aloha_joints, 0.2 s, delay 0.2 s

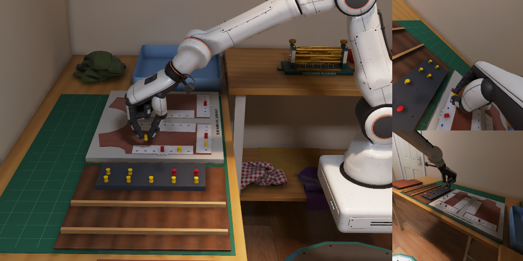R joints 3 14 104 -14 26 -6, 705 -38 94, 4 -11 -99, 100 0 4, 0, tips 21 52 176, 23 79 178, 10 63 90, -14 58 81, -31 58 73. Torso joints 347. Base. Camera 563 1293 785, 0 -89 -46, -100 0 1
[0.061, 0.237, 1.823, -0.251, 0.455, -0.107, 0.00, 0.021, 0.052, 0.176, 0.023, 0.079, 0.178, 0.010, 0.063, 0.090, -0.014, 0.058, 0.081, -0.031, 0.058, 0.073, 0.347, 0.000, 0.000, 0.000]

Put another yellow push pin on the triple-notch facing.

[0.109, 0.290, 1.834, -0.176, 0.371, -0.174, 0.00, 0.023, 0.070, 0.170, 0.026, 0.061, 0.171, 0.009, 0.063, 0.089, -0.014, 0.061, 0.080, -0.031, 0.059, 0.072, 0.347, 0.000, 0.000, 0.000]
